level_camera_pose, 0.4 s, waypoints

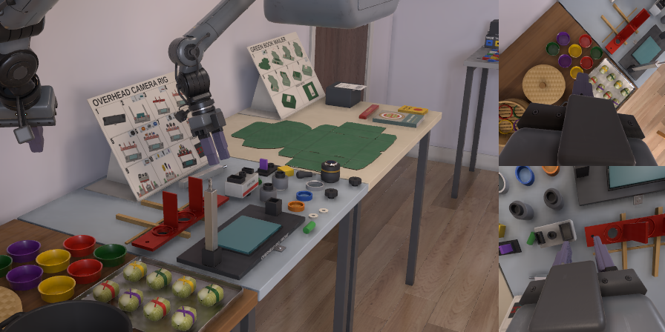R -79 578 1585, 31 93 -21, -48 -4 -88, 44. L -373 362 1069, -6 83 56, 99 0 11, 0. Base. Camera 1480, 0 35 93, 100 0 0
R480644646531593479452496412044 L407590517494583556599500511000 B500500500

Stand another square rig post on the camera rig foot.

R476650669503600495500495400044
